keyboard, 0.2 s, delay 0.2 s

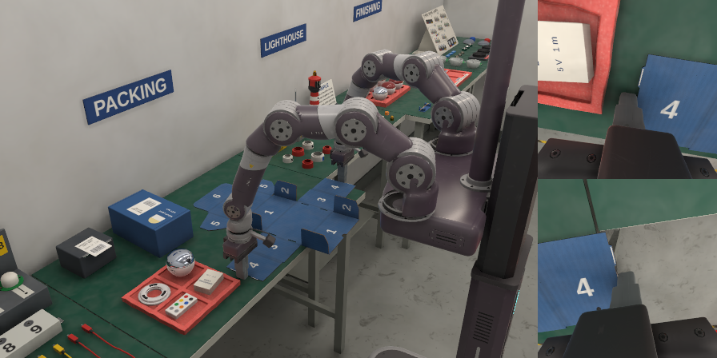R 246 898 1676, 0 100 1, 54 -1 84, 0. L -105 898 1128, -1 100 -1, 54 1 84, 0. Base. Camera 911, -2 47 88, 100 3 0

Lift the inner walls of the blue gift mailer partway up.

-
